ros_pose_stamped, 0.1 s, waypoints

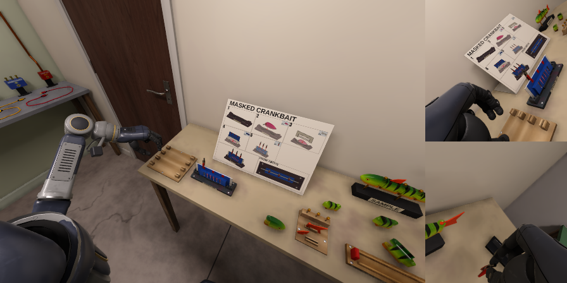R 449 -620 147, 0 -1 -100, 17 -99 1, 0, tips 16 37 123, 16 55 125, 7 45 63, -10 43 56, -22 41 51. L 483 360 163, 21 -26 -94, -61 72 -34, 30, tips 15 -24 124, 24 -69 125, 6 -70 125, -10 -40 66, -21 -39 60. Base. Camera 113 21 613, 71 19 -67, 26 -97 0
right_pose: {position: {x: 0.4493, y: -0.6200, z: 0.1472}, orientation: {x: 0.996, y: 0.086, z: -0.001, w: 0.003}}
right_gripper: {position: 0.0000}
right_thumb: {thumb_x: 0.0157, thumb_y: 0.0368, thumb_z: 0.1228}
right_index: {index_x: 0.0163, index_y: 0.0548, index_z: 0.1250}
right_middle: {middle_x: 0.0067, middle_y: 0.0452, middle_z: 0.0629}
right_ring: {ring_x: -0.0100, ring_y: 0.0426, ring_z: 0.0555}
right_little: {little_x: -0.0219, little_y: 0.0415, little_z: 0.0508}
left_pose: {position: {x: 0.4827, y: 0.3605, z: 0.1631}, orientation: {x: -0.338, y: 0.925, z: -0.161, w: 0.057}}
left_gripper: {position: 0.0300}
left_thumb: {thumb_x: 0.0149, thumb_y: -0.0243, thumb_z: 0.1240}
left_index: {index_x: 0.0238, index_y: -0.0689, index_z: 0.1252}
left_middle: {middle_x: 0.0062, middle_y: -0.0697, middle_z: 0.1251}
left_ring: {ring_x: -0.0098, ring_y: -0.0401, ring_z: 0.0660}
left_little: {little_x: -0.0214, little_y: -0.0390, little_z: 0.0595}
base: {forward: 0.0000, left: 0.0000, turn_left: 0.000}

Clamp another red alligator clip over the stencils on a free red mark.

right_pose: {position: {x: 0.4749, y: -0.5474, z: 0.1485}, orientation: {x: 0.989, y: 0.146, z: 0.001, w: 0.003}}
right_thumb: {thumb_x: 0.0187, thumb_y: 0.0545, thumb_z: 0.1161}
right_index: {index_x: 0.0201, index_y: 0.0347, index_z: 0.1159}
right_middle: {middle_x: 0.0067, middle_y: 0.0452, middle_z: 0.0627}
right_ring: {ring_x: -0.0096, ring_y: 0.0413, ring_z: 0.0567}
right_little: {little_x: -0.0207, little_y: 0.0397, little_z: 0.0524}
left_pose: {position: {x: 0.4825, y: 0.3606, z: 0.1631}, orientation: {x: -0.338, y: 0.925, z: -0.161, w: 0.057}}
left_gripper: {position: 0.0307}
left_thumb: {thumb_x: 0.0149, thumb_y: -0.0245, thumb_z: 0.1240}
left_index: {index_x: 0.0238, index_y: -0.0688, index_z: 0.1252}
left_middle: {middle_x: 0.0062, middle_y: -0.0700, middle_z: 0.1249}
left_ring: {ring_x: -0.0099, ring_y: -0.0410, ring_z: 0.0654}
left_little: {little_x: -0.0209, little_y: -0.0388, little_z: 0.0592}
base: {forward: -0.0002, left: -0.0003, turn_left: -0.001}
